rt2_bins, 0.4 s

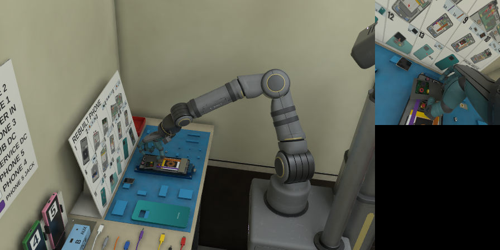R 540 -57 45, 0 18 -98, 95 -31 -5, 31, tips 13 9 91, 13 69 92, 6 37 62. Base. Camera 265 979 928, 12 -81 -57, -99 -16 3

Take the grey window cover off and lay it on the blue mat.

0 128 129 127 130 126 182 158 128 128 128 128 128 128 128 128 128 128 128 128
